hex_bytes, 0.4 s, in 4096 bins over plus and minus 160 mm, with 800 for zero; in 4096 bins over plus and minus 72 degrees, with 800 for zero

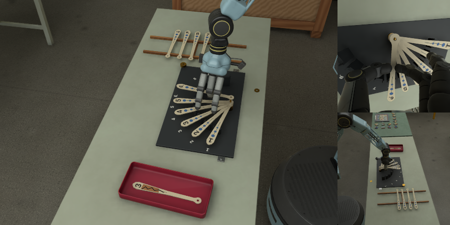R 136 946 1030, -5 99 -16, -36 -17 -92, 5, tips 0 -16 158, 30 94 176, 0 12 161, -30 95 176. Camera 1008, -2 71 70, 100 4 0

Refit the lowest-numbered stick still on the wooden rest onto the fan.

8077EA86B800800800FFF800800800800800800800800800800800800
